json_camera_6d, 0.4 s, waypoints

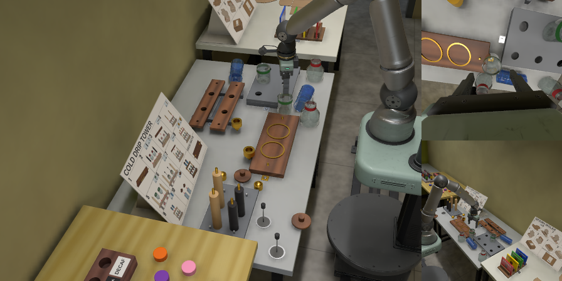R 286 -219 1775, 8 73 67, 6 -68 73, 81. Camera 1217, -8 -74 -67
{"arm": {"position": [0.286, -0.219, 1.775], "rotation": [-0.995, 0.019, 0.100, 0.061, -0.679, 0.732], "gripper": 0.081}}

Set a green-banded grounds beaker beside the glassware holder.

{"arm": {"position": [0.294, -0.165, 1.826], "rotation": [-0.995, 0.026, 0.091, 0.050, -0.677, 0.735], "gripper": 0.081}}
